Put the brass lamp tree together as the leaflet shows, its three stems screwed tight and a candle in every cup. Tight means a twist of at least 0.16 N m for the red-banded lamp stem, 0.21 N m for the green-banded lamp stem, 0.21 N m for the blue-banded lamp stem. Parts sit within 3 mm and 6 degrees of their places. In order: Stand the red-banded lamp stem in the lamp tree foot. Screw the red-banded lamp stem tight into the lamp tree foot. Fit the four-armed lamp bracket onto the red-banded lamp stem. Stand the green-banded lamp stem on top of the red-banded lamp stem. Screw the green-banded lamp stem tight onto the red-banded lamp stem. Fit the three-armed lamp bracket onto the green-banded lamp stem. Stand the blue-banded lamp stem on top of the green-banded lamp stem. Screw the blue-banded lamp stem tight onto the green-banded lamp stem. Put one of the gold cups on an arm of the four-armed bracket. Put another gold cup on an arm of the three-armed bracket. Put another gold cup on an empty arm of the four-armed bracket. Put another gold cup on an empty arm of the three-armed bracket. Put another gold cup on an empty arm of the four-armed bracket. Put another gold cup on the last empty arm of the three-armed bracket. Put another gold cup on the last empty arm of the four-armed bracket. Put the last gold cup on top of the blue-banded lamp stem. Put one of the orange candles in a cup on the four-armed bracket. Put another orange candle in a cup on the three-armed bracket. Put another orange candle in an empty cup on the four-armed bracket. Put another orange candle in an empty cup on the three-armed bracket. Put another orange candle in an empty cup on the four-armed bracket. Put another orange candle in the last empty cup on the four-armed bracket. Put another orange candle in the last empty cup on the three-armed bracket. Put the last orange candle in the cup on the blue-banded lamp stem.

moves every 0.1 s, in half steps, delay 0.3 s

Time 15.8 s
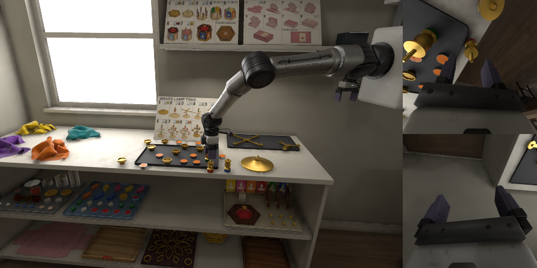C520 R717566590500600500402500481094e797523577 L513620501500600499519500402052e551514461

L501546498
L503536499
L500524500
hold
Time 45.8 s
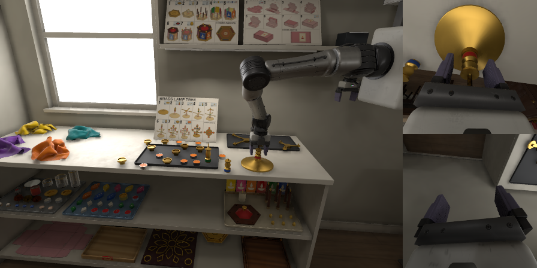C520 R717566591500600500402500481094e797523577 L576623521500600500600500495071e550517472

L499446508500486500500
L498432531500474500500
L499436561500462500500
L501464593500448500500e499498559
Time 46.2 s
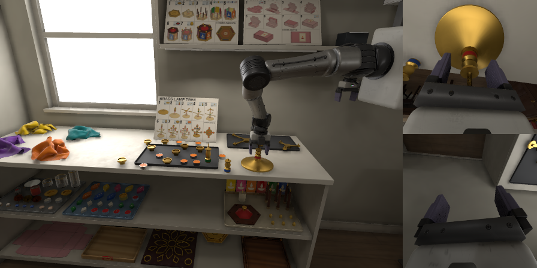C520 R717566591500600500402500481094e797523577 L576618522500600500600500499071e550515468

L501496612498440499500e506514597
L498520621498434499500e515526614
L498532620500430500500
L496532619502428501500
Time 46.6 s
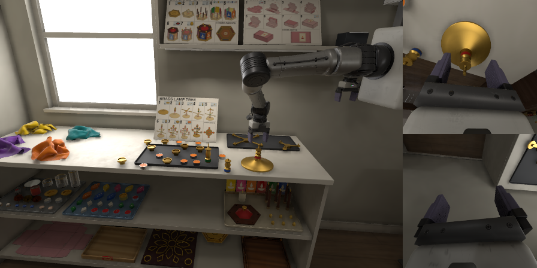C520 R717566591500600500402500481094e797523577 L576610539500600500594500534071e551515479

L496526621500428500500
L498526621500428500500
L499532622499432502500e556538605
L501542618501436503500e566544604
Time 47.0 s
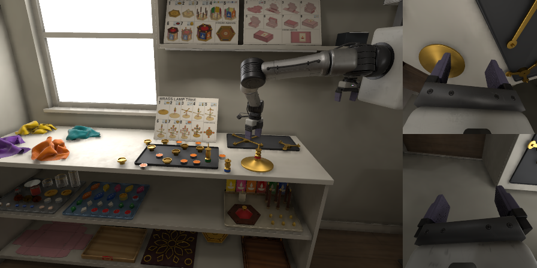C520 R717566591500600500402500481094e797523577 L575616565501600500564500577071e557522501

L502546614501442503500
L503544594502456501500
L503538568502472501500
L499522535501486503500
